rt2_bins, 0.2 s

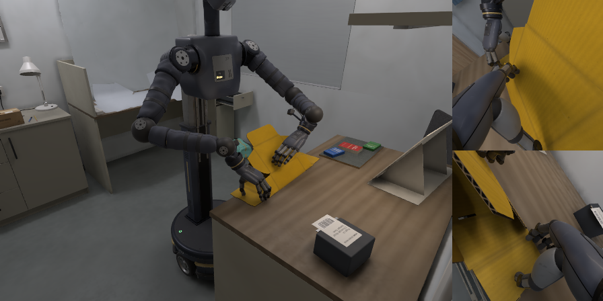R 501 -219 836, 0 0 -100, 84 54 0, 66, tips 13 12 123, 21 90 125, 3 96 125, -12 87 122, -27 87 110. L 480 25 892, -17 0 -99, 5 100 0, 96, tips 14 36 107, 20 -130 106, 4 -130 108, -13 -129 106, -29 -120 89. Base. Camera 1060 -906 1442, -65 63 -43, 70 71 -1

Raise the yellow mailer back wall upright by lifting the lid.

0 128 128 128 128 128 128 77 128 128 128 128 128 128 128 128 128 128 128 128 128 128 128 129 131 127 127 130 131 1 130 129 128 128 128 128 128 128 128 128 128 128 128 128 128 128 128 128
